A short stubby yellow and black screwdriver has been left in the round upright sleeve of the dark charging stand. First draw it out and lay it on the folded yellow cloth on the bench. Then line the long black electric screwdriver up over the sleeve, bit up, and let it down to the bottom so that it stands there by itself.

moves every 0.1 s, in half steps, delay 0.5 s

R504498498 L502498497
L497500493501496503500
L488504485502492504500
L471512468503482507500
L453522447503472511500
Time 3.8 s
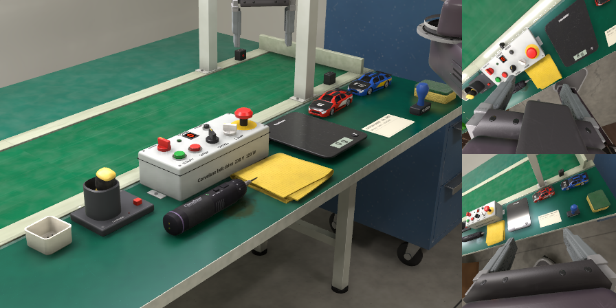C524 R629603640441573535567520571094e676499592 L518606618500600500600500507094e554498586

L440528434505466515500
L432532427508460517500
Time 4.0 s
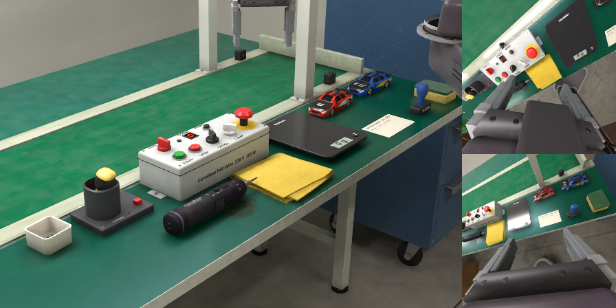C524 R629603640441573535567520571094e676499592 L518606617500600500600500507094e554498586

L428532422508458517500
L427532421510460518500
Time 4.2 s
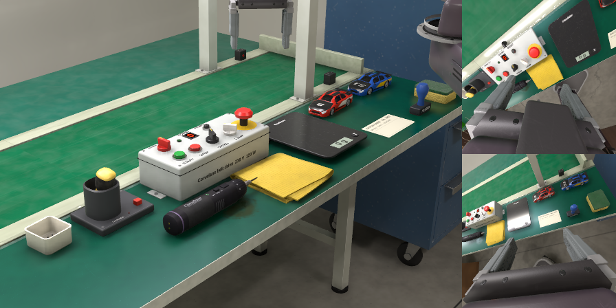C524 R629603640441573535567520571094e676499592 L516607616498600501599502512094e554498586

L428532422512460519500
L428530422512460519500
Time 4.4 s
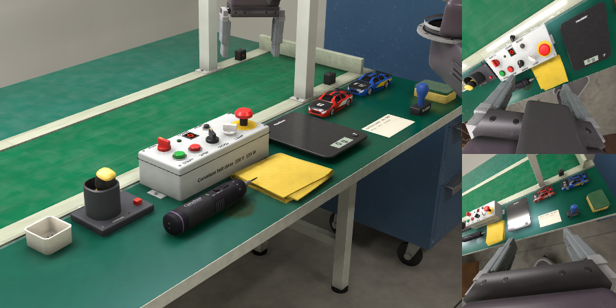C524 R629603640441573535567520571094e676499592 L511609611495600501598505520094e551499583

L427530421513460520500
L425532420515462521500
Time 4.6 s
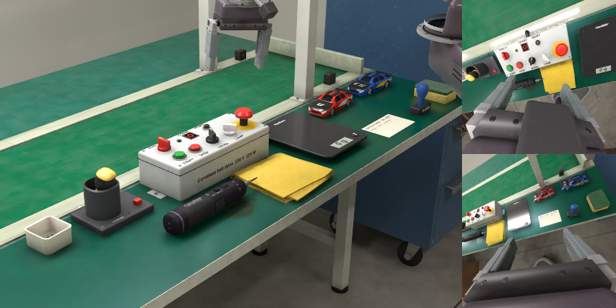C524 R629603640441573535567520571094e676499592 L504613603489599503593510535094e547501580

L431528429515466521500
L441522440514472518500
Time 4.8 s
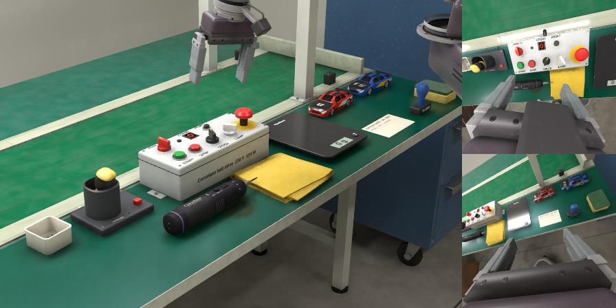C524 R629603640441573535567520571094e676499592 L495617595482598505586513549094e542503575

L445520445515476517500
L437526439521474520500
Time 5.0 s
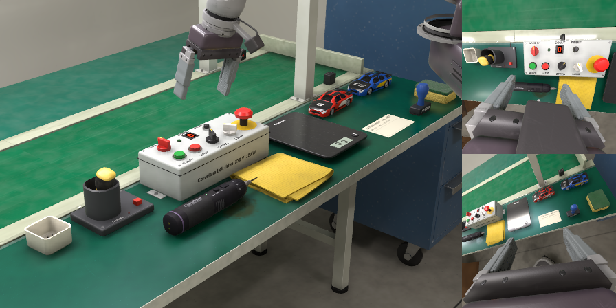C524 R629603640441573535567520571094e676499592 L485621584473596506574517565094e538507570

L426530433526470526500
L424530436529468530500
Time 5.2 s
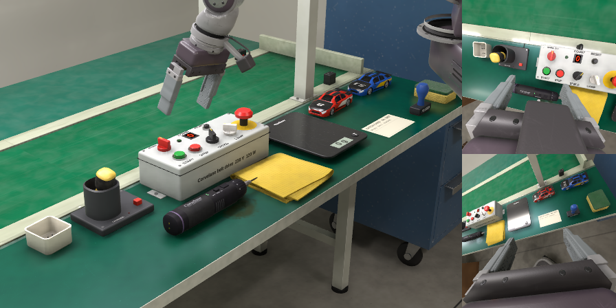C524 R629603640441573535567520571094e676499592 L478625576465593507563518576094e534511565

L431528448530472528500
L453520466524482522500
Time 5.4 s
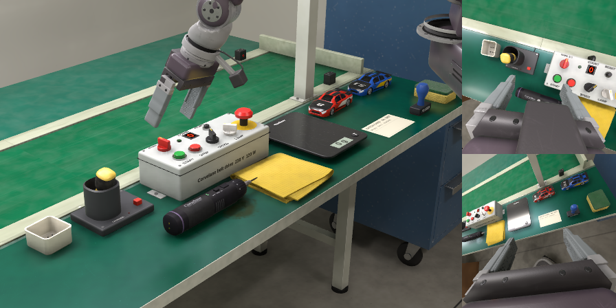C524 R629603640441573535567520571094e676499592 L471628570458590508553517583094e530514562

L473510483517490515500
L488502493508494510500
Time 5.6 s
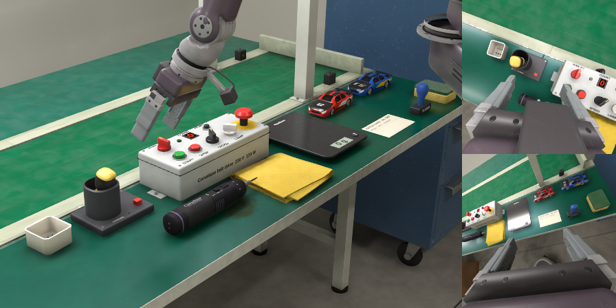C524 R629603640441573535567520571094e676499592 L464631563450586511543514589094e526519557

hold
hold
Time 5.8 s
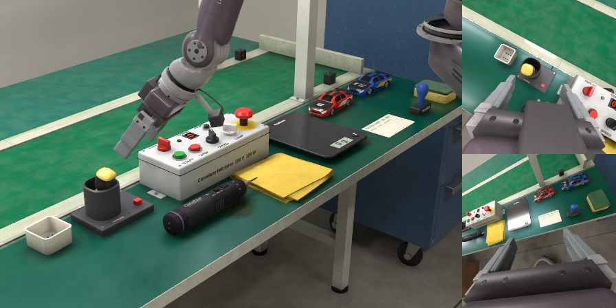C524 R629603640441573535567520571094e676499592 L456635557440579514531507595094e523526551

hold
hold
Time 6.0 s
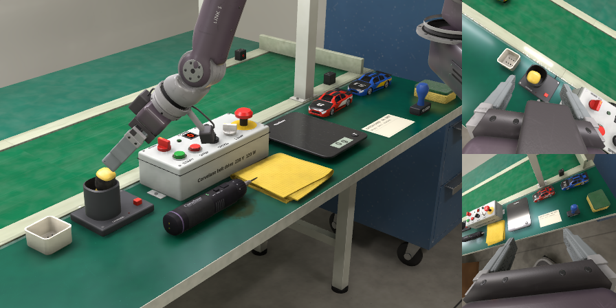C524 R629603640441573535567520571094e676499592 L452637554435575516527502596094e521532546

hold
hold
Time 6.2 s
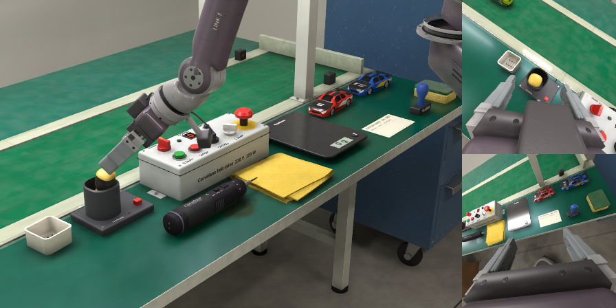C524 R629603640441573535567520571094e676499592 L450637553432571517524500597094e520534545

L504496500
hold
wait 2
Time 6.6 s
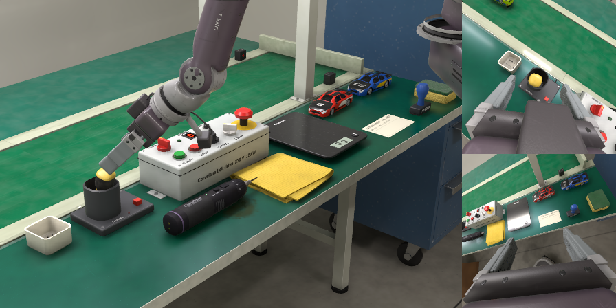C524 R629603640441573535567520571094e676499592 L450637553432571517524500597094e520534545

L495504497500500500490
L489512495502500501475
L483524497
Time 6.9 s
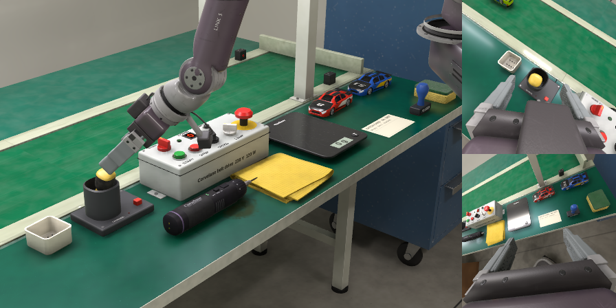C524 R629603640441573535567520571094e676499592 L450637553432571517524500597094e520534545

L479530499501500503495
L479530503
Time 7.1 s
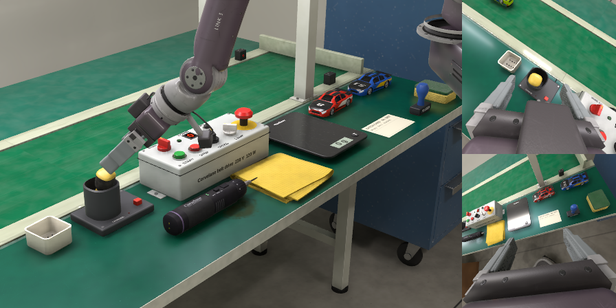C524 R629603640441573535567520571094e676499592 L450637553432571517524500597094e520534545

L481526504
L486520503
